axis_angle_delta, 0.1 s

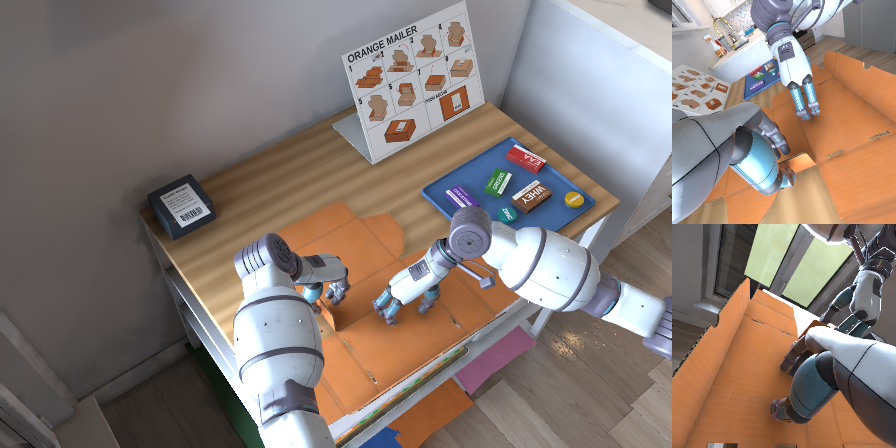R 703 -49 823, 0 0 -100, 33 94 0, 53, tips 21 21 153, 30 94 155, 6 95 154. L 812 93 863, -6 0 -100, -4 100 0, 25, tips 21 -32 153, 29 -78 155, 6 -78 154. Base. Camera 275 486 1996, 48 -37 -79, -60 -80 1

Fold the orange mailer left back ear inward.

right position: -0.3 -0.3 -2.5; rotation: -0.90 0.39 0.20 1.1; gripper: 5.8; thumb: 0.2 -0.4 0.1; index: 0.1 0.3 0.1; middle: 0.0 0.0 0.0
left position: 0.3 0.0 -0.2; rotation: -0.02 1.00 0.04 0.1; gripper: 1.7; thumb: 0.0 -0.4 0.0; index: 0.0 0.5 0.0; middle: 0.0 0.5 0.0
base: 0.0 0.0 0.0
